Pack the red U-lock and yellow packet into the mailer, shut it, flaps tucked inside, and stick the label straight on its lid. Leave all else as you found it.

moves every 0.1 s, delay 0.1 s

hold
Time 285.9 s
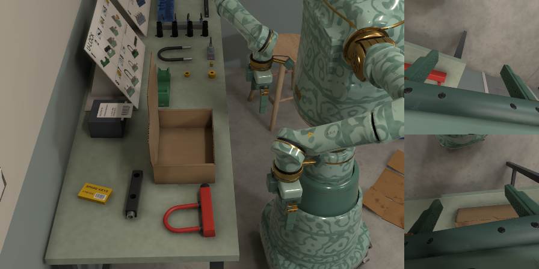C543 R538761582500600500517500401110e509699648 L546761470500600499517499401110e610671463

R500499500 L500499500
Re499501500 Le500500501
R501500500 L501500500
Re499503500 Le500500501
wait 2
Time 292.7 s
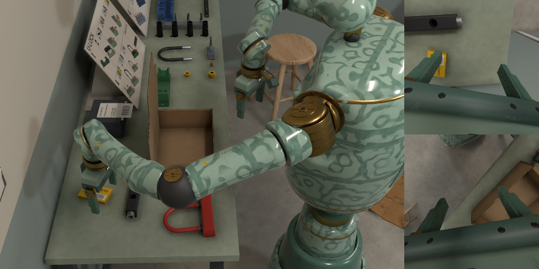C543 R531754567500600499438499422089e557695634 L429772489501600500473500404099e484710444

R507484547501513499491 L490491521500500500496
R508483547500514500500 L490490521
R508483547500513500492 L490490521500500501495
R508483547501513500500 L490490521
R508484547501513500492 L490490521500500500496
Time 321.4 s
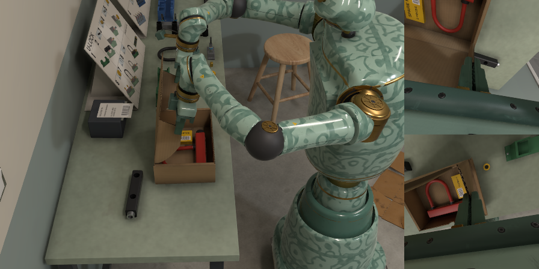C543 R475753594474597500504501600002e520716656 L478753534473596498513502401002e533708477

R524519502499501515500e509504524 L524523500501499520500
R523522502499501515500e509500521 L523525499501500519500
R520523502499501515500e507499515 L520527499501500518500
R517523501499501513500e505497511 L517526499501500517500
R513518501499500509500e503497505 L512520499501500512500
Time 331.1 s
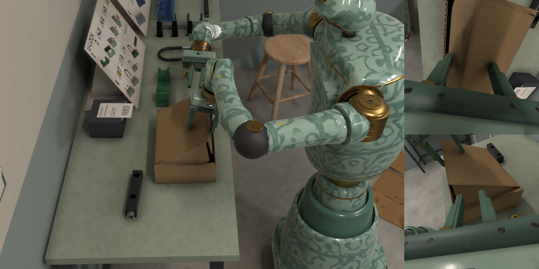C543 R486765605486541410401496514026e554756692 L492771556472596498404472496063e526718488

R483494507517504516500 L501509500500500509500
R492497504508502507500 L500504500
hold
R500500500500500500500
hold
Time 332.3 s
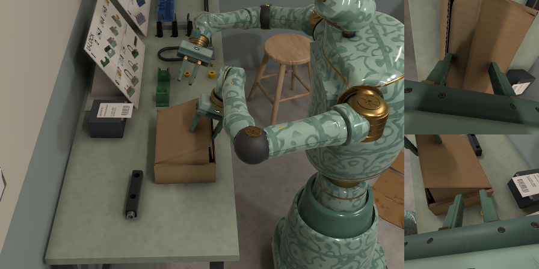C543 R479763608470555422406469515029e551749693 L493775556461592498408461496063e527721487

R487495506512502512500 L498504500500500504500
R480493508518504519504 L499505500500500504500
R478492509521504521500
R480491509520504519500 L500501499501500501518
R485492507514503515500 L504503499500500497500
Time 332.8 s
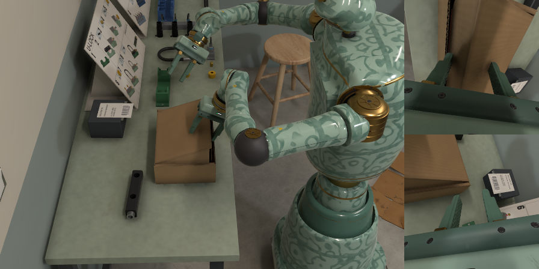C543 R471761611451562439419442507037e548745693 L493776557456590498410456496063e527722487

R491495504509502510500 L508505500500500493520
R496498502 L509506500500500488500
L508507500500500485500
R500499500 L507509500500500483500
L506510500500500483500
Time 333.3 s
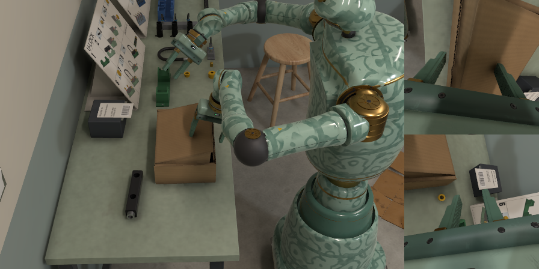C543 R466758613439561450429429500037e546742692 L496780557474597499404474496085e527723487

L504511500500500485500
L503512500500500488500
L502510500500500493500
L501508500500500496500
L501506500
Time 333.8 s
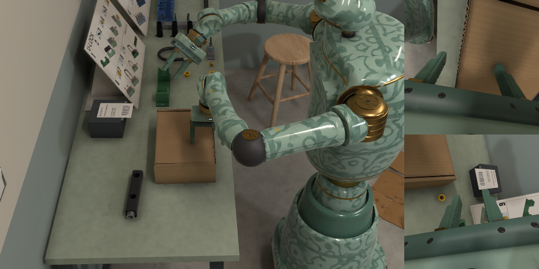C543 R466758612439561450429429500037e546742692 L498784557495600500400495496085e526725490

hold
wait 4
R499500500
hold
R499500501
hold
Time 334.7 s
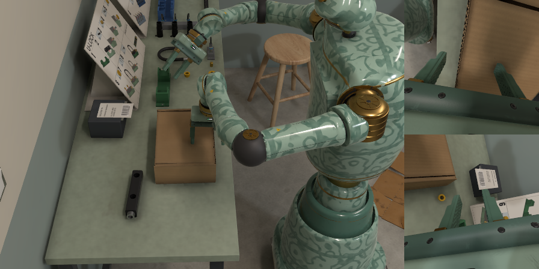C543 R466758613439561450429429500037e546743692 L498784557494600500400494496085e526725490

hold
hold
R492506497 L501494499
R483512495 L501482497
R474517492 L499474484
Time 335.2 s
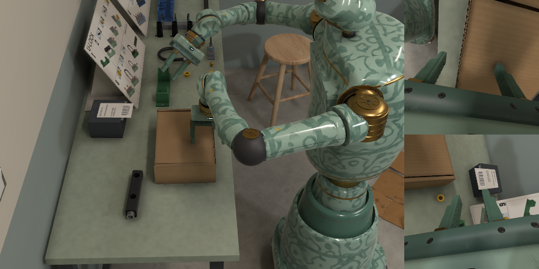C543 R464759612439561450429430500037e546743691 L498784557495600500400495496085e526725490

R469520490 L498473469
R466523488 L496478456
R465524489 L494483449
R466524490 L494485446
R469521491 L494486446
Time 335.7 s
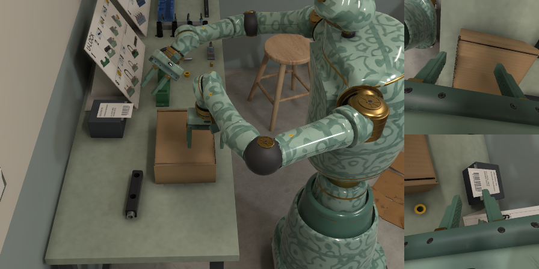C543 R447771607439561449429430500037e536748679 L497771539496600501400496496085e532718475

R477515493 L495486448
R486510495 L495487451
R494504498 L497490463
L499494477
L499497490
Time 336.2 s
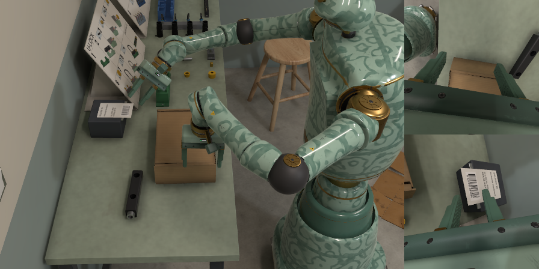C543 R436779603439561450429430500037e531750669 L495764511496600501400496496085e545716459

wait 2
R500500500
hold
R500500499
R497504497
R492509494
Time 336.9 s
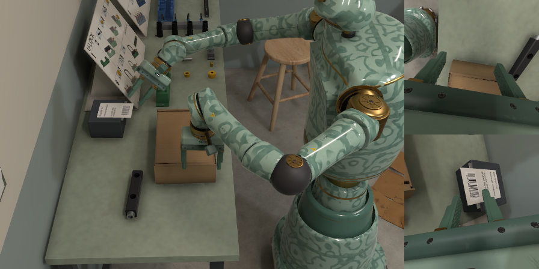C543 R436779603439561450429429500037e531750669 L495764510496600500400496496085e546716458

R488513490
R486513488
R490510491
R494505495
R496497498 L501499500
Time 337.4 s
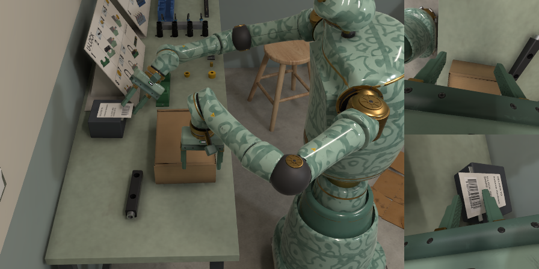C543 R430785598439561450429430500037e528752660 L494764510496600500400496496085e546716458

R497491500
R498490500
R498492500
R498495500
R499498500
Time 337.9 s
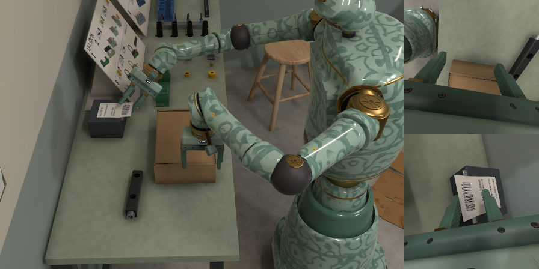C543 R428782597439561450429429500037e526750658 L495764510496600500400496496085e546716458

hold
hold
R500500500500501500463
hold
R497500501501500501500
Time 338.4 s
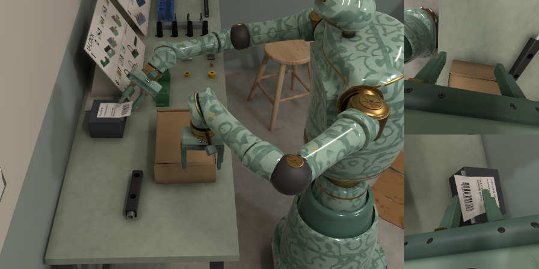C543 R429781597439561450429430501024e526749658 L495764510496600500400496496085e546716458

hold
R500498499
R500492499
R500481499
R500470500
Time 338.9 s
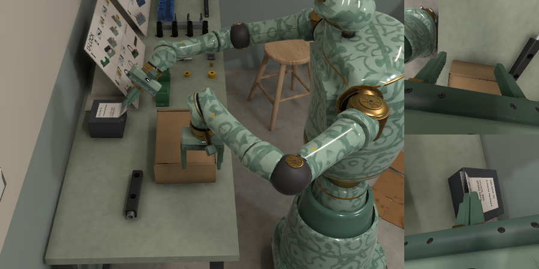C543 R428780597439562450429430500000e526748659 L494764510496600500400496496085e546716458

R502466500
R501465500
R505470496
R514477490500500499500
R526484482500499497500
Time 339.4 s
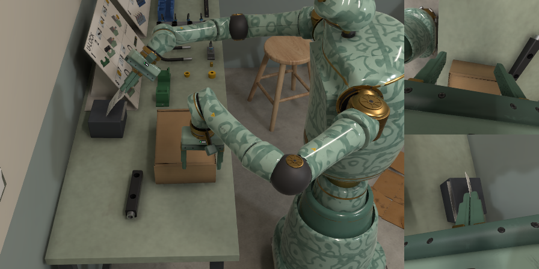C543 R429763597439561450429429500000e524740661 L494764510496600500400496496085e546716458

R537492473500498496500e504502508
R543496469500498496500e504505506
R545498468500499495500
R546499467500498495500
R546499466500498495500
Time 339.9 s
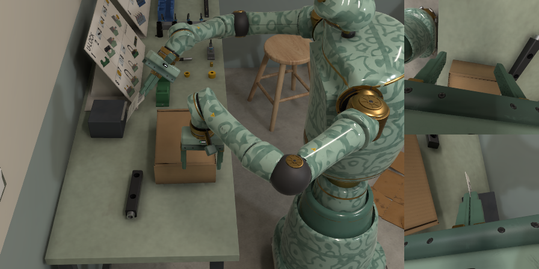C543 R446759585443565449425433499000e525740665 L494764510496600500400496496085e546716458

R544498467499498496500
R543499468499498496500
R536499474500498496500
R525499482500499497500
R514499490500499498500
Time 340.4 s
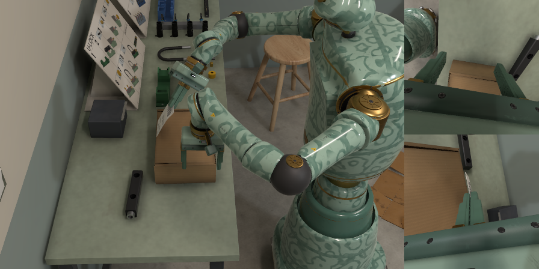C543 R472758567450569448420440496000e524740662 L495764510496600500400496496085e546716458

R506499496
hold
hold
hold
hold
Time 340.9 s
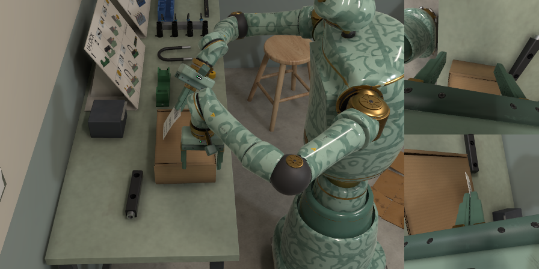C543 R476758565452570447419441496000e523739660 L495764510496600500400496496085e546716458

hold
hold
hold
R501504500
R502509500
R506513500
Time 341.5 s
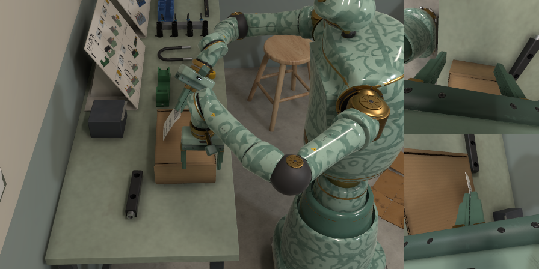C543 R476759565452570447419441496000e524740660 L495764510496600500400496496085e546716458

R509515500
R513515500
R515514500
R515515501
R514516501
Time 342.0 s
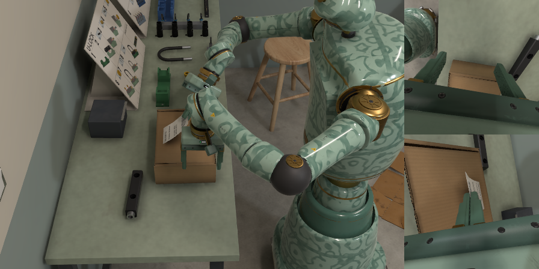C543 R482767565452570447419441496000e526744662 L495764510496600500400496496085e546716458

R512518500
R509518500
R507517500
R505515500
R503511500
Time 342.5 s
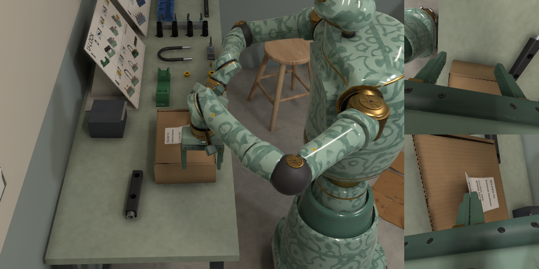C543 R487776565452570447419441496000e529750664 L495764510496600500400496496085e546716458

R502506500
R501503500
R501501500
hold
hold
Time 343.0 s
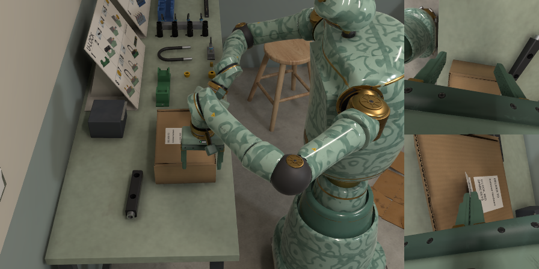C543 R488779565452570447420441496000e530752664 L495764510496600500400496496085e546716458

R500500500500500499518
R500499501
R504493505
R508487510501501500520
R512484512501501499500
R510484511503501497532
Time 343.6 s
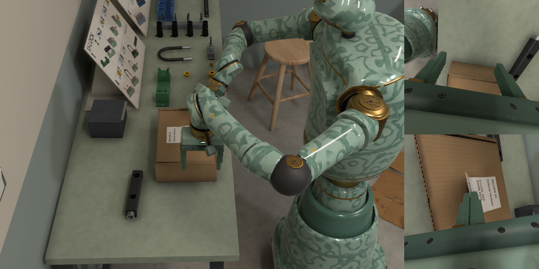C543 R489777567452570448419441496000e530751666 L494764510496600500400496496085e546716458

R499491504510503490500
R489499497516505482515
R484502492519506478500
R484502492520506477514
R485501493520506478500
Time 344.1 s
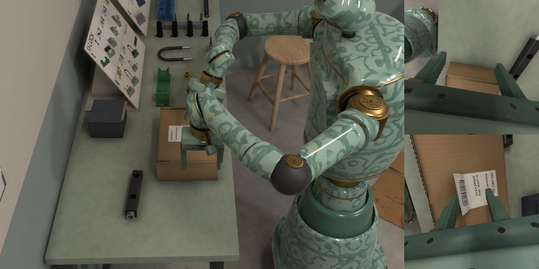C543 R488773569464586464409459492047e521737655 L494764510496600500400496496085e546716458

R486500493519506480505
R490499494514505485500
R493499497508503491500
R496500500504502496500
hold
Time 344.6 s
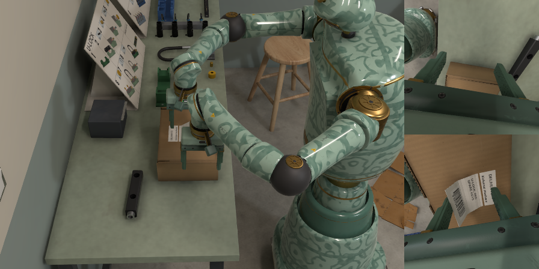C543 R480774565496600498400496494066e517722629 L494764510496600500400496496085e546716458

R500499500500500501500
hold
hold
hold
R504498504500500500524
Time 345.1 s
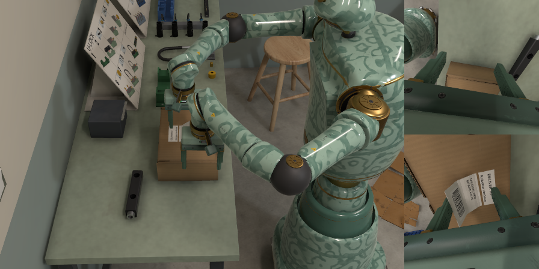C543 R480774565497600500400497495066e518722627 L495764510496600500400496496085e546716458

R508496508500501500500
R508495508
R507495506500501500500
R504497503
hold
